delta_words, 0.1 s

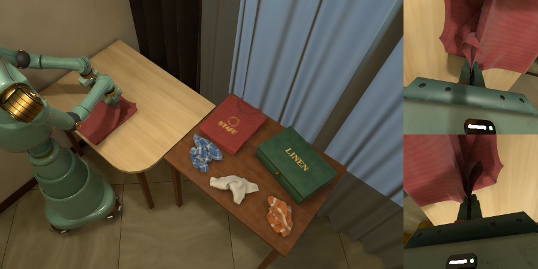R -463 1469 1130, 6 100 8, 66 -10 75, 5. L -602 1468 1252, 7 99 8, -65 10 -75, 6. Base. Camera 1615, 1 84 54, 100 -2 0

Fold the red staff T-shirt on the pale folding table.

R right 0 tipaway 0 close 1 L near 1 tipaway 0 close 2 B500500500
